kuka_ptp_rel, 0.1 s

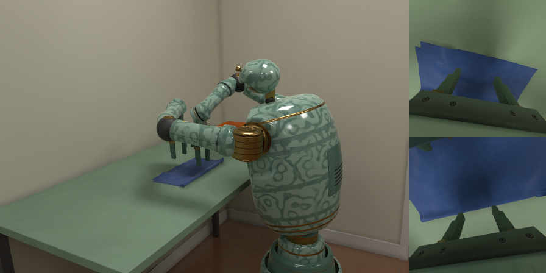R joints 134 8 -114 105 138 -79 107, 440 2 60, 0 -1 -100, 1 -100 1, 62. L joints 109 7 -87 71 133 -117 -75, 570 2 75, 0 0 -100, 1 -100 0, 74. Torso joints 204. Base. Camera -395 1278 548, 53 -82 -24, -85 -53 -5

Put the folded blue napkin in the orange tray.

R: PTP_REL {A1 -0.41, A2 -0.11, A3 -0.21, A4 -0.12, A5 -0.49, A6 0.27, A7 -0.05}
L: PTP_REL {A1 -0.01, A2 -0.03, A3 0.00, A4 -0.06, A5 0.00, A6 -0.01, A7 -0.03}
